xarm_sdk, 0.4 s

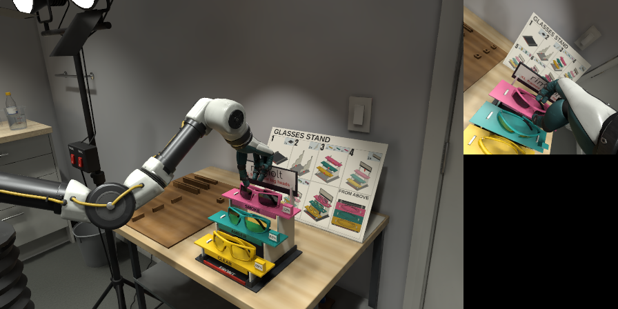R 569 -568 225, 1 2 -100, 98 -18 0, 31, tips 15 25 124, 24 69 125, 6 72 125, -10 41 61, -22 41 55. Base. Camera -175 -1000 582, 79 52 -31, 54 -84 -5
arm.set_servo_cartesian([568.7, -568.0, 224.6, 179.8, -1.2, 79.4])
arm.set_gripper_position(275)
arm.move_thumb(14.6, 24.7, 124.2)
arm.move_index(23.8, 69.4, 125.2)
arm.move_middle(6.0, 72.2, 124.7)
arm.move_ring(-10.3, 41.4, 60.5)
arm.move_little(-22.2, 40.6, 55.0)
base.move(0.0, 0.0, 0.0)

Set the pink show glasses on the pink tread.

arm.set_servo_cartesian([505.6, -533.6, 257.8, 179.9, -1.7, 79.6])
arm.set_gripper_position(358)
arm.move_thumb(15.3, 19.8, 124.0)
arm.move_index(23.8, 73.8, 125.1)
arm.move_middle(6.0, 74.1, 124.9)
arm.move_ring(-10.3, 41.4, 63.9)
arm.move_little(-21.0, 39.6, 58.7)
base.move(0.1, 0.2, 0.0)
